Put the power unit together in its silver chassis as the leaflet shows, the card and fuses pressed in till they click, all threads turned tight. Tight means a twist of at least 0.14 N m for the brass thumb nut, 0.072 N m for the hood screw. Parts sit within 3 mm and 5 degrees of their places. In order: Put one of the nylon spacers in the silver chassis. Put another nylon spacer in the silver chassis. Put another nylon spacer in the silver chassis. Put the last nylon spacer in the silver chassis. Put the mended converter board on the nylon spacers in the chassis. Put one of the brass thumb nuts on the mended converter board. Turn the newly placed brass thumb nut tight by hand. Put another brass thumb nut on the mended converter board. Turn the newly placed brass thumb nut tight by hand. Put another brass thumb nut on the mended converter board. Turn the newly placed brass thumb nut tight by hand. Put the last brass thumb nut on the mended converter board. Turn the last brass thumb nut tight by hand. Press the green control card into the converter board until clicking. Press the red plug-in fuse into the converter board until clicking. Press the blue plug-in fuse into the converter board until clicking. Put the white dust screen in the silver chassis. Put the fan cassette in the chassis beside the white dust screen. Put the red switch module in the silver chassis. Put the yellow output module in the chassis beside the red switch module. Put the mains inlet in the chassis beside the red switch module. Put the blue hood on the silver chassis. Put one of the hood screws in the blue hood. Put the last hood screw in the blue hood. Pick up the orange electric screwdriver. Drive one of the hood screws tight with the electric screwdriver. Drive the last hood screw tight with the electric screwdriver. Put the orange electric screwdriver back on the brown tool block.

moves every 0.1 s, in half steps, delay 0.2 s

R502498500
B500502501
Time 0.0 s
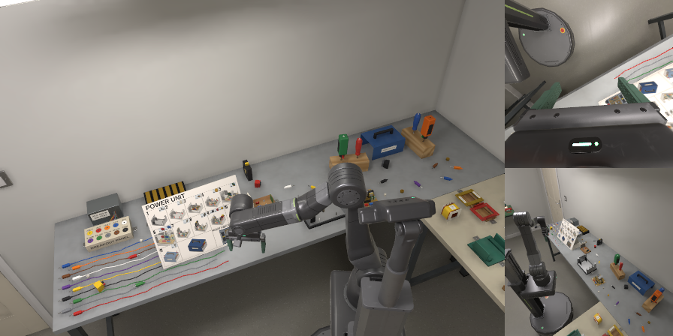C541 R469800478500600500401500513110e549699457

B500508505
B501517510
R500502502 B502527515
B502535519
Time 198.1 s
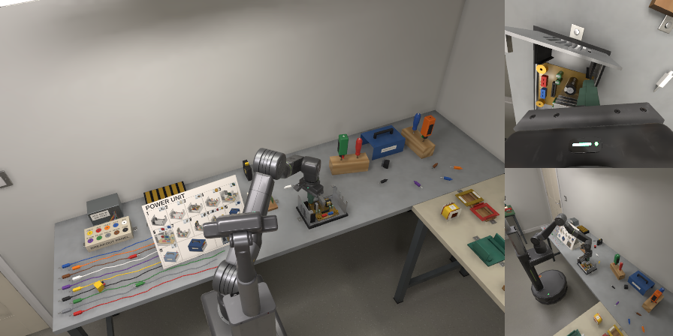C541 R540852581500600500426500567000e494735525

R498498498500384500500
R498498496500384500500
R498498498500384500500
R500498498500386500500
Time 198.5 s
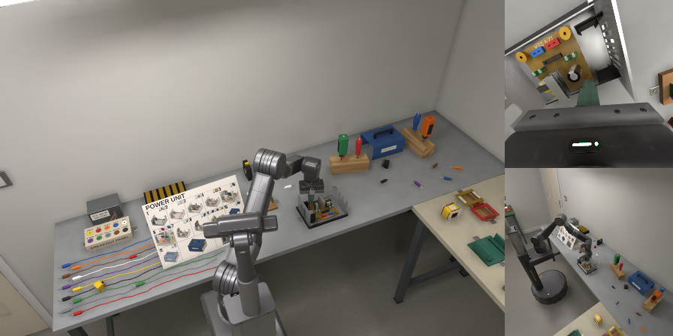C541 R540852581500600500401500488000e494735525

R498498498500386500500
R498498498500384500500
R498498498500384500500
R500498498500384500500
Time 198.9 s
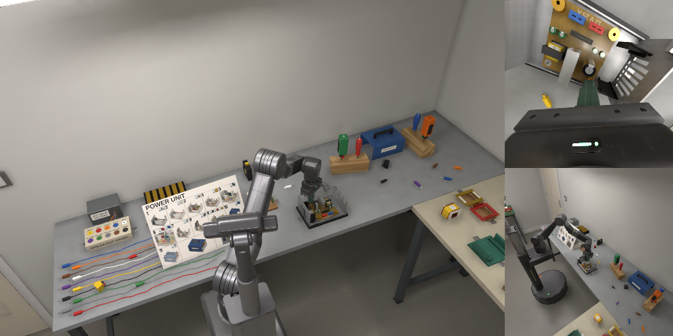C541 R540852581500600500443500418000e494735525

R500498498500384500500
R498500496500384500500
R498502496502394500500
R498504498502442500500
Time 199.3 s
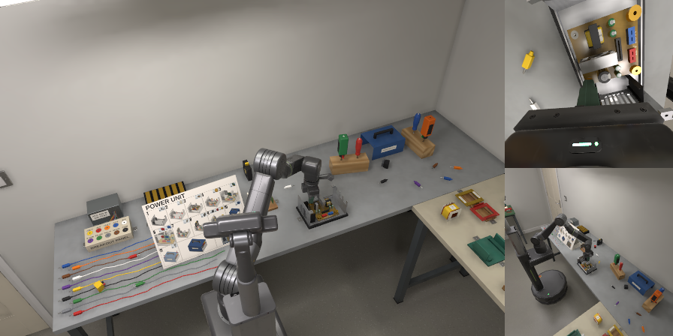C541 R540852581500600500525500403000e494735525

R500506498500498500500
R498504498500556500500
R498504498500596500500
R498504498500614500500
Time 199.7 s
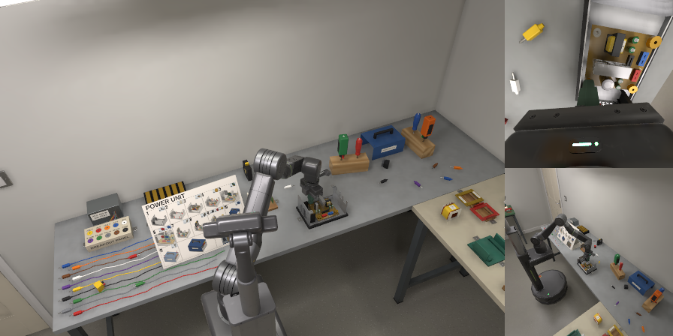C541 R540852581500600500551500414000e494736525

R498504498500618500500
R500504498500618500500
R500504498500618500500
R500504500500618500500
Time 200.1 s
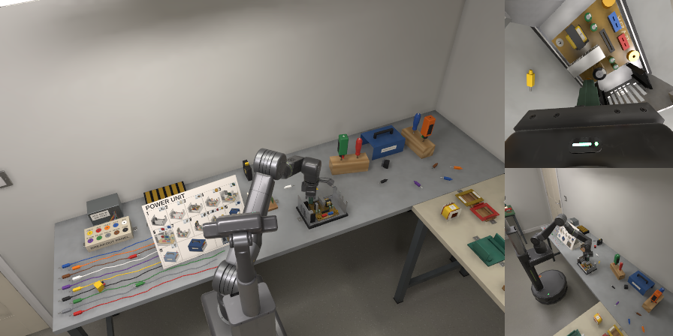C541 R540852581500600500473500404000e494736525

R500504500500618500500
R500504500500618500500
R500504500500618500500
R500504500500620498500
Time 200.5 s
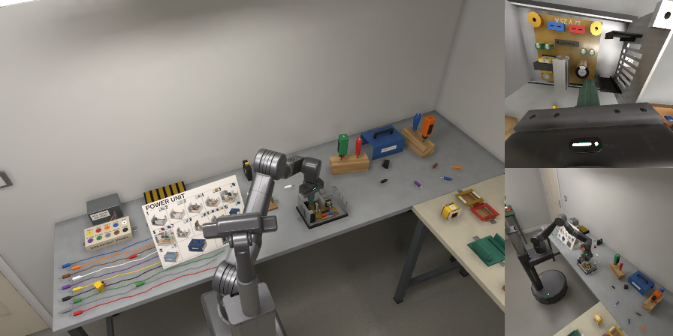C541 R540852581500600500410500457000e494736525

R500504500500620498500
R500504500500618500500
R500504500502618500500
R500504500500618498500
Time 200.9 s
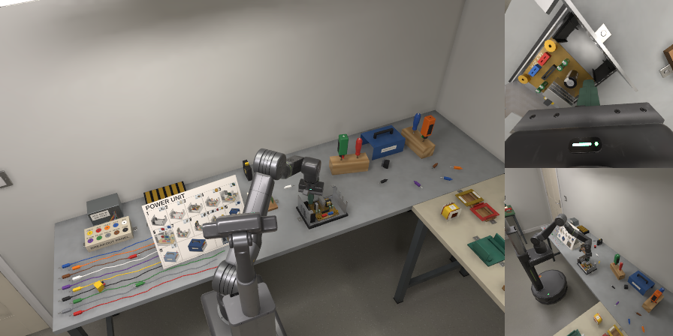C541 R540852581500600499408500540000e494736525

R500504498500618498500
R500504498500618500500
R500504498500618500500
R500504498500618500500
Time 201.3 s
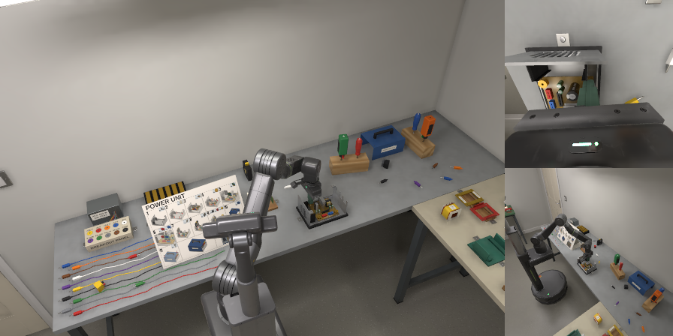C541 R540852581500600500470500595000e494736525

R500504498500618498500
R500504498500618498500
R500504498500618498500
R500504498500618500500
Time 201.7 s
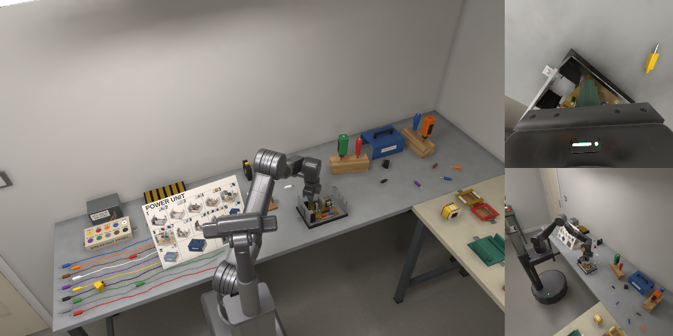C541 R540853581500600499552501586000e494736525

R500504498500618500500
R500504498500620500500
R500504498500612498500
R500504498500570498500
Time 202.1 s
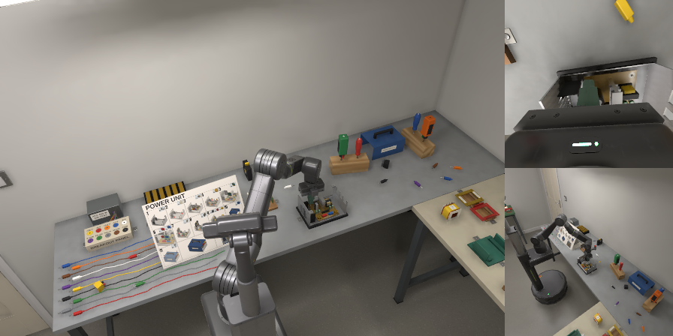C541 R540853581499600500598501517000e494736525

R500504498500528500500
hold
hold
R500498498500490498500
